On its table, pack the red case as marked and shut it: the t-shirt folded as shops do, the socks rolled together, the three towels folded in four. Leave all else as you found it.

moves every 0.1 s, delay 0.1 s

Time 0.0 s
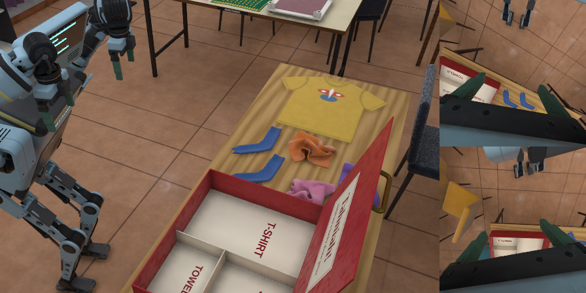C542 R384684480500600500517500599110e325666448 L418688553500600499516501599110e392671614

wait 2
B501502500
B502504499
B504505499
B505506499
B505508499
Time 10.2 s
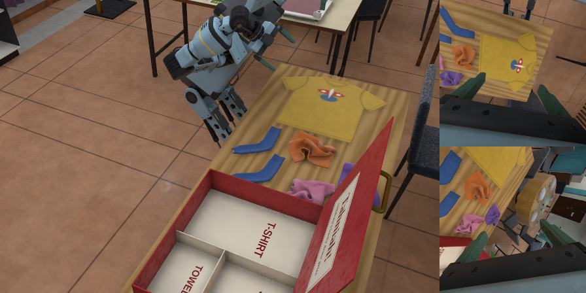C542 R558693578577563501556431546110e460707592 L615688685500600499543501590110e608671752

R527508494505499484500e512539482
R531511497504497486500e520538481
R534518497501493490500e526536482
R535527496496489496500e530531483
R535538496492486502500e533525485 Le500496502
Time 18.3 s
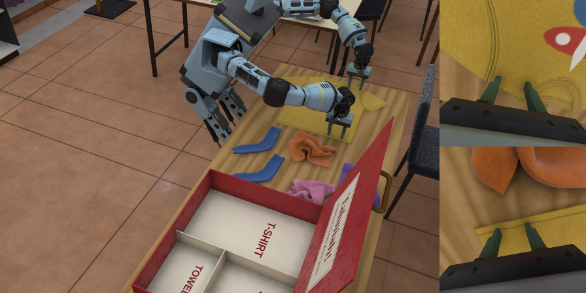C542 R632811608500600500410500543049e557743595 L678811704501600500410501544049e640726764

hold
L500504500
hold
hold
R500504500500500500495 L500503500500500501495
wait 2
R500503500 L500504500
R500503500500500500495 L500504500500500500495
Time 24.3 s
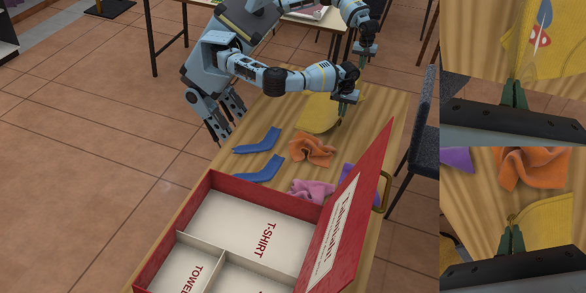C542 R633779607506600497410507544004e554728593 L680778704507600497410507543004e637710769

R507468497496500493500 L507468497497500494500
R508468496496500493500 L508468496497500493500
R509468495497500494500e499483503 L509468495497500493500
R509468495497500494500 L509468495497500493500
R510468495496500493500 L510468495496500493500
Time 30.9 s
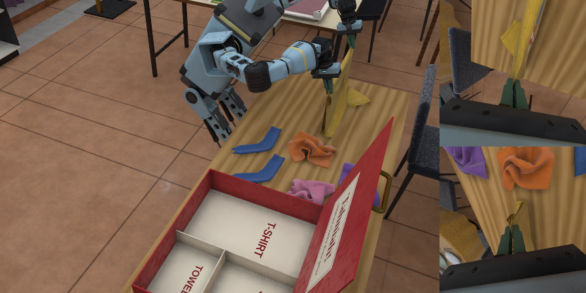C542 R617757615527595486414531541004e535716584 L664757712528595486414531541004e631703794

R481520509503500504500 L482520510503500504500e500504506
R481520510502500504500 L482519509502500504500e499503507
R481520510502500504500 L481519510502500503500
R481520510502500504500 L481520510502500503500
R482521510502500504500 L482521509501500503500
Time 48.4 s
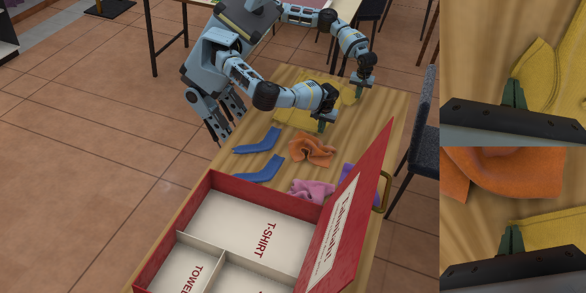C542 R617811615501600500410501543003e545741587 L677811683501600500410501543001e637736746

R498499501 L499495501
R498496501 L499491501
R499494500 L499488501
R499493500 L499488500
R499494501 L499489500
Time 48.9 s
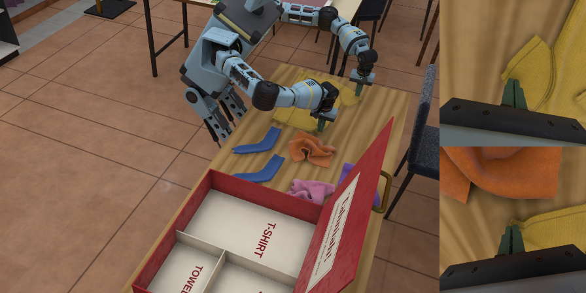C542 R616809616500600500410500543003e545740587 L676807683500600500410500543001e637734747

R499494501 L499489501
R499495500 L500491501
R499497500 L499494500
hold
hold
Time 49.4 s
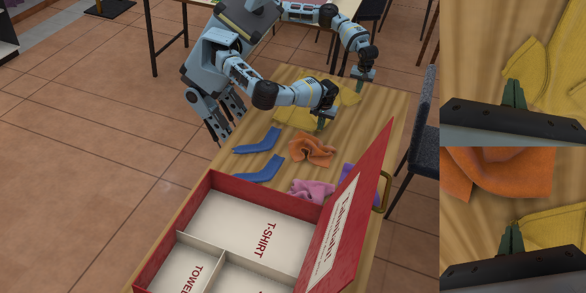C542 R615807616500600500410500543003e544739586 L675802683500600500410500543001e637731748

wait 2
L500500500
L500501500500500500514
L498503499
L497506499500501500522
L496507499
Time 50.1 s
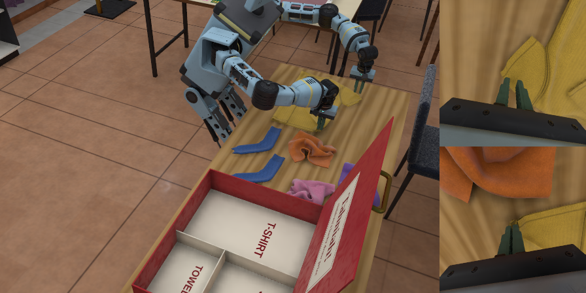C542 R615807616500600500410500543003e544739586 L675803683500600500410500543021e637731748

L496507499500500500516
L496506499
L495506499
hold
hold
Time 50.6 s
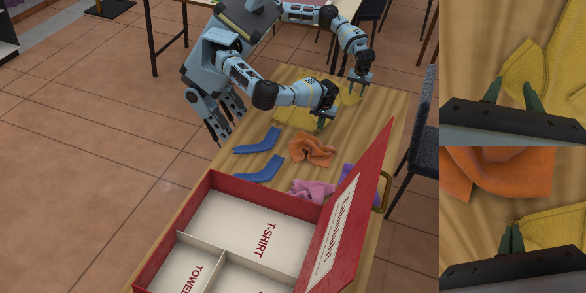C542 R615807616500600500410500543003e544739586 L673807683500600501410500543045e637733748

hold
L500503500
L500508500
L500511500
L500510500
L500508500
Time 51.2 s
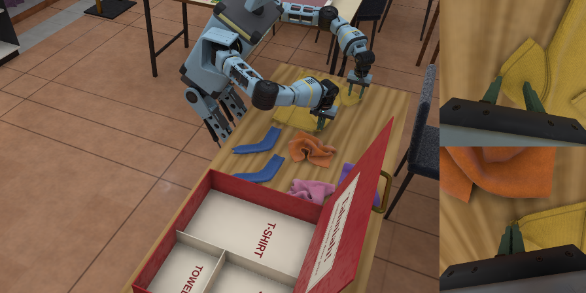C542 R615807616500600500410500543003e544739586 L673809683500600500410500543045e637735748

L500505500
L500504500
hold
hold
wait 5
L500503500500501500494
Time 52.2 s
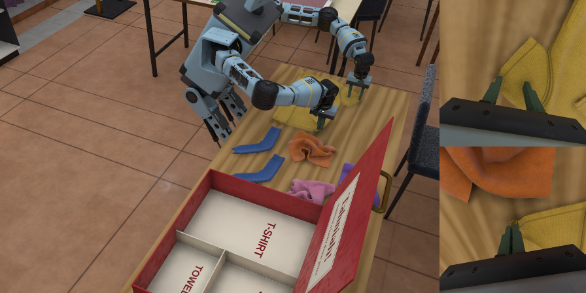C542 R615807616500600500410500543003e544739586 L673811683500600500410500543044e637736748

hold
L499504500
hold
L500503500500500501495
hold
L499504500500500500497
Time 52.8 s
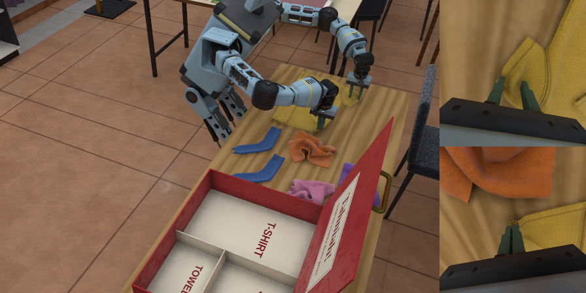C542 R615807616500600500410500543003e544739586 L673811683500600500410500544034e637736748

hold
L500503501500500500497
hold
L500504500501500501497
hold
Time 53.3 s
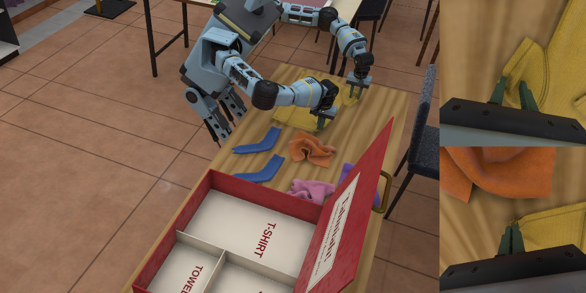C542 R615807616500600500410500543003e544739586 L673811683501600499410501544028e637736748

L499504501500500500497
hold
L500503501500500500497
hold
L500504501501500500497
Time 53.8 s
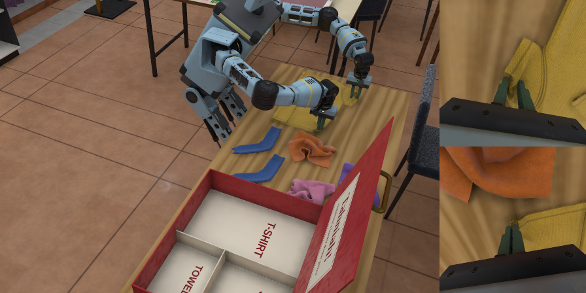C542 R615807616500600500410500543003e544739586 L673811683501600499410501544020e637736748

hold
L500503501500500501497
hold
L500504500500500500497
hold
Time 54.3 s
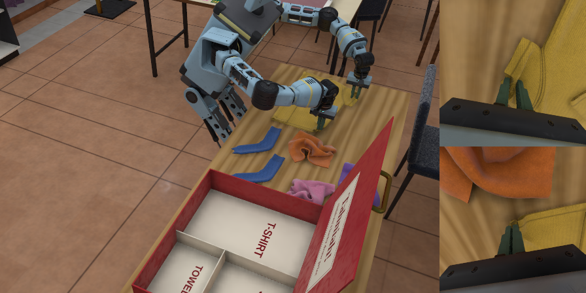C542 R615807616500600500410500543003e544739586 L673811683500600499410500544015e637736748

L499504501501500500497
hold
L500504501500500500497
hold
L500503501501500501504
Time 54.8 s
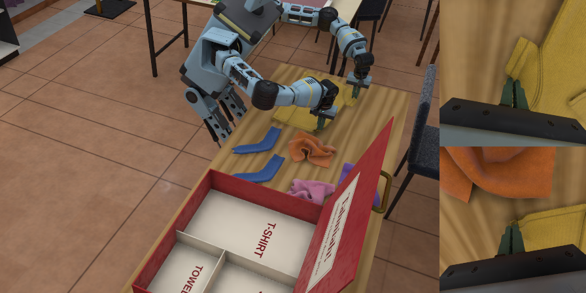C542 R615807616500600500410500543003e544739586 L673811683501600499410501544004e637736748

hold
L500504500500500500495
hold
hold
hold
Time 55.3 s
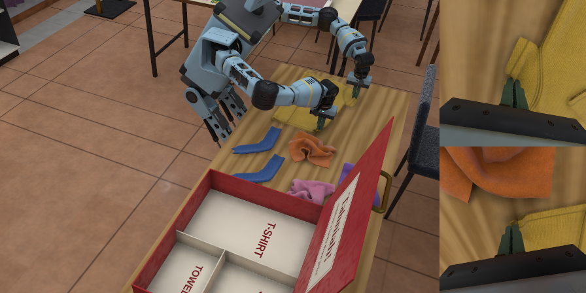C542 R615807616500600500410500543003e544739586 L673811683500600499410501544003e637736748

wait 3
L499503501
hold
hold
L499499501
R500500500499500499500 L499493501500500499500
R500499500498501498500 L498486502499499498500
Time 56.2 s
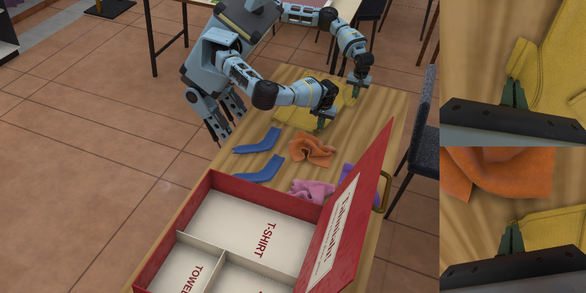C542 R615807616500600500410500543003e544739586 L673811683500600500410500544003e637735748

R499499501498500497500 L496480503499499497500
R498499501498500497500 L494479504499500497500
R498499501498500497500 L493479504499500497500
R498498501499500497500 L491481505498499497500
R497496502499500497500 L490483506498500497500
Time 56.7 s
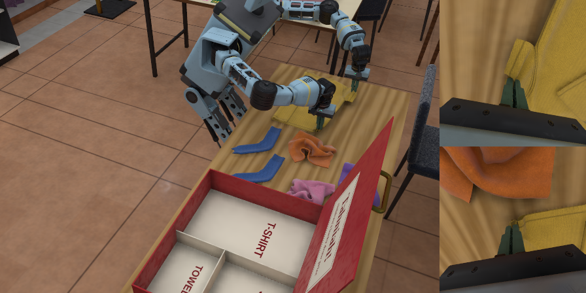C542 R615806616506600497410506544003e542739585 L670801684506600498410506543003e639728755

R496495503498500497500 L488483507499500497500
R495494503498500497500 L486484508499500497500
R494494503499500497500 L485486509499500498500
R493494504499500497500 L484488510498500498500
R493495504498500498500 L484489510498500497500
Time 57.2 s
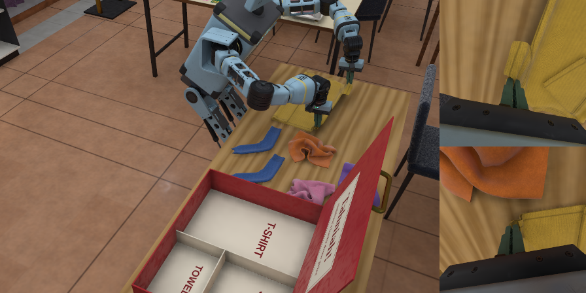C542 R612804618512599494411513543003e538738583 L663792688512599495411513543003e639720764

R494496504498500498500 L483491510499500497500e498486515
R494497503499500497500 L482492510499500497500
R493498503499500497500 L482493511499500497500
R493498504499500497500 L482495511499500498500
R493499504499500497500 L481498511498500498500
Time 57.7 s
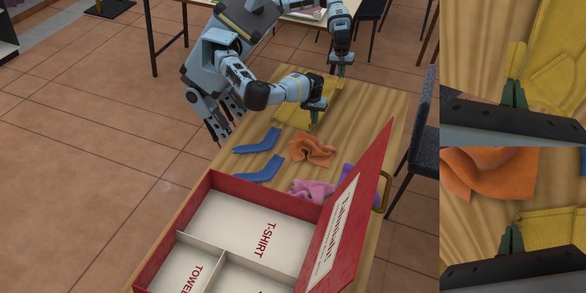C542 R609801619517598491412519543003e535737582 L653787694518598492412519542003e638714772

R493500504498500498500e494496497 L481500511498500497500
R492500504498500498500 L481501511499500497500
R493499504499500497500 L481502512499500497500
R493500504499500497500 L481504512499500497500
R493501504498500497500 L482505511498500497500e498496506
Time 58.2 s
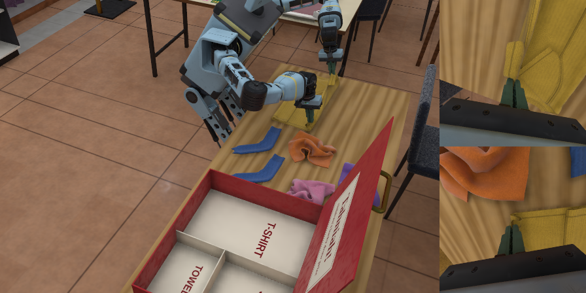C542 R605801621523597489413525542003e531736580 L642787700523597489413525542003e638712779

R493502504498500497500 L483506510498500497500e499498506
R494502503498500497500 L483509509498500497500e500502503
R494503503499500497500 L483512510499500497500
R494504503499500497500 L485514509499500497500
R495505503498500497500 L487516507498500497500
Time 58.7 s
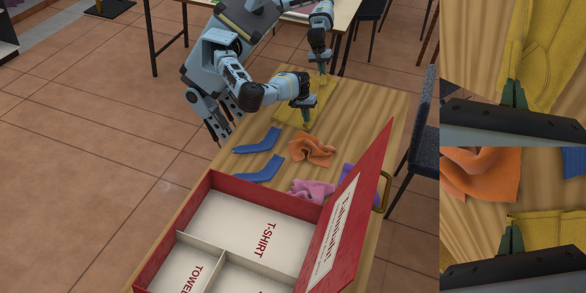C542 R601802623529595486415532542003e529737579 L632791705529595486415532541003e637712781

R496506503498500497500 L489518506498500497500
R497506502498500497500 L491518505498500496500
R497506501498500496500 L493520504498500496500
R498506500498500496500 L494520503498500496500
R499506500 L496517502e502511495
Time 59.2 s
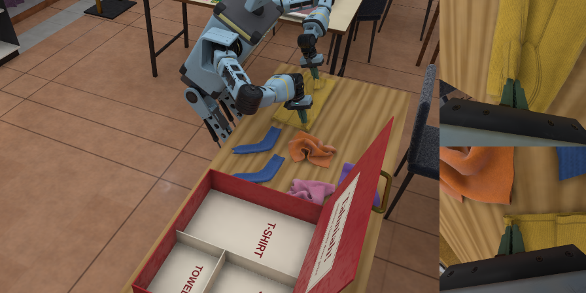C542 R599805624535592483417539540003e527739579 L626801708535592483417539540003e639719780

R499504500499500499500 L498512502499500498500e501505495
R500502500 L500506500e501502498
R500501500500500499500 L500502500e500503499
hold
hold
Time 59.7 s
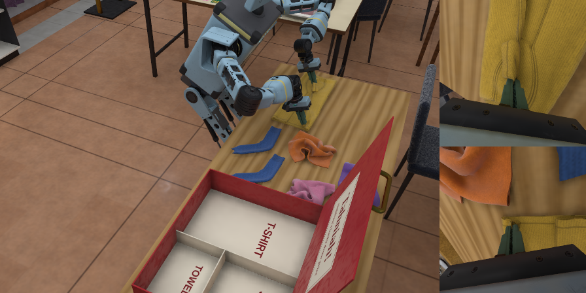C542 R599806625538591481419542540003e526741579 L625807709538591482418542539003e640723778

hold
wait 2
R499500500500500500507 L499500501500500500510
R498499501500500500526 L499499501500500500525
R496498502 L497497502
R495496503500500501510 L495494503500500501513
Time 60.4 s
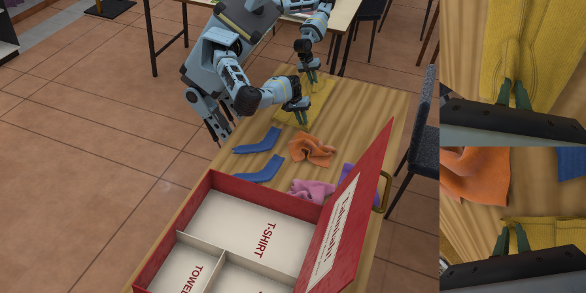C542 R598806625538591481419542540023e526741579 L625807709538591482418542539019e640723778

R494489504502500505500 L492488504502500504500
R493480505504500508500 L491482505505500508503
R492473505505500510500 L491475504506500510500
R490470505506499511504 L493471503505500510500e494478509
R490470503506499510500 L496470501505500510500e494479509
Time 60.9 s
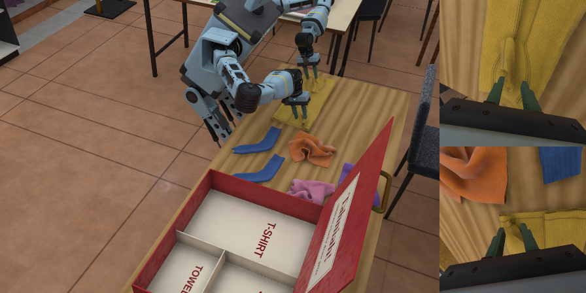C542 R594798627528595486415531542033e526736578 L621798711528595487414531541035e638717781

R490473500505500509500 L499472498505500509500e495483505
R489474496504500508500 L502472495505500509500e495485500
R488475493504500508500 L503472492505500509504
R487476491505501509500 L505472490504500508500
R487477489504500509503e490488498 L506473488504500508500
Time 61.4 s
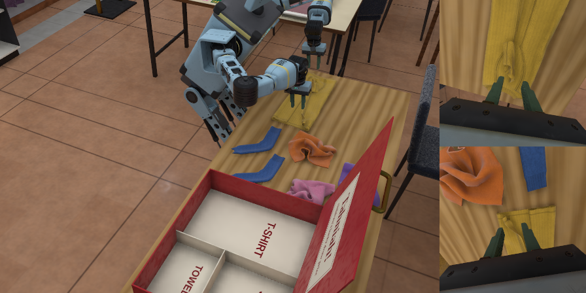C542 R588783626511599495410512543037e523728578 L621782709510599495410511543039e635707783

R490482490503500506500 L507479489504500507500
R493489493502500504500 L506486492502500504500
R496494496501500503500 L503493496501500502500
hold
hold
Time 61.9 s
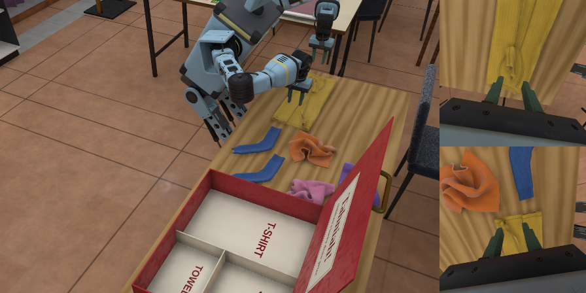C542 R583775621500600500410500543040e519725577 L623772705500600500410500543039e635705780

hold
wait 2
B500499502
B499495507
B498490515
B497485523
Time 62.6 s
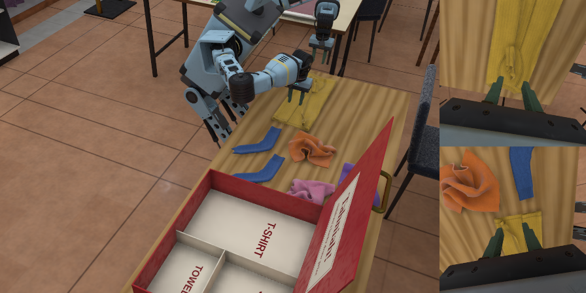C542 R584774621499600499409500543040e520725576 L623772705500600500409500543039e634705780

B496480530
L500500499 B495476536
B494472541
B494469546
B494466550
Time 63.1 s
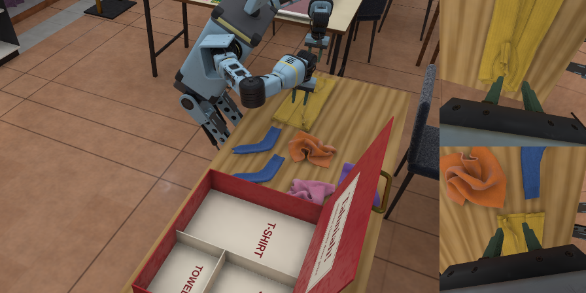C542 R588774621499600499405500531040e531725569 L618772709500600500405500531039e619705784

B494464552
B494464554
B494464554
B494465553
B494466550
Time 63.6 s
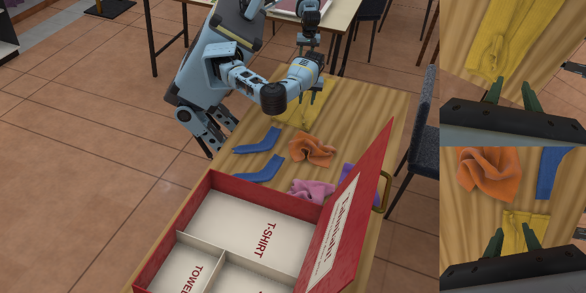C542 R596774621499600499401500511040e551725559 L607772713500600500401500511039e594705788

B494468547
B495471543
B496475538
B496479532
B496483525
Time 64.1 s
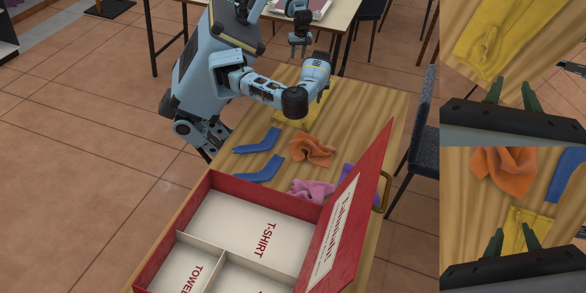C542 R603775622500600499400500494040e569725553 L598772715500600500400500494039e572705786

B497488518
B499493511
hold
hold
hold
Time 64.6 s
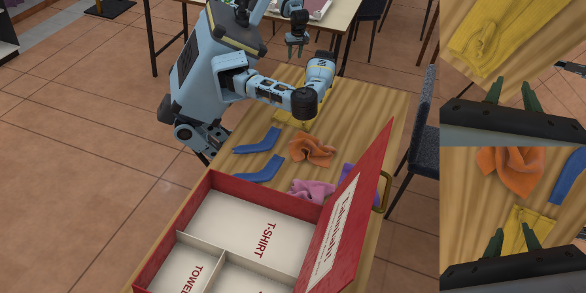C542 R606775623500600499401500488040e576725552 L595772715500600500401500488039e564705785

hold
hold
hold
hold
R500500500500499500500 L499500499500503500500
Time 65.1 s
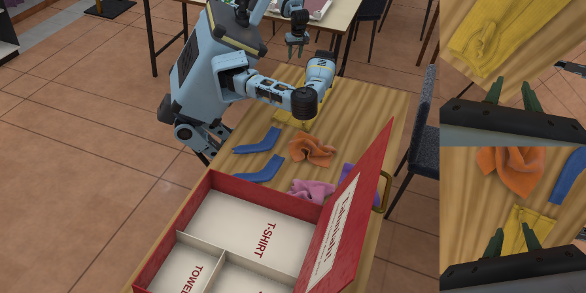C542 R606775624500600499401500488040e576725552 L595772716500600500401500488039e564705785

R501500499500497500500 L499500497500507500500
R501500499500494500500 L498500495500512500500
R501501499500493500500 L497501493500515499500
R501501499500493500500 L496501492500516499500
R501501498500492500500 L495501491500517499500
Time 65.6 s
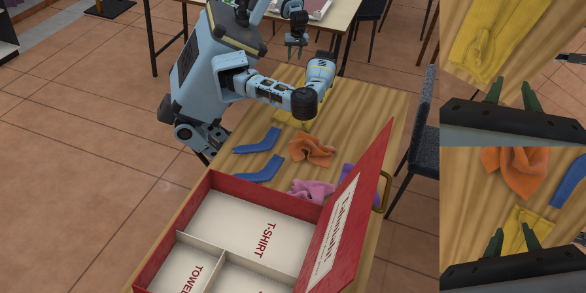C542 R606775623500600499402499479040e576725552 L594772713501600500400501508039e565706784

R501501498500492500500 L495502490500517500500
R501501499500492500500 L495502489501516500503
R501502499500492500500 L495502487501516499500e506498490
R501502499501493499500 L494503486500517499500e506499490
R501502499501493499500 L494503486500517500500e506499490
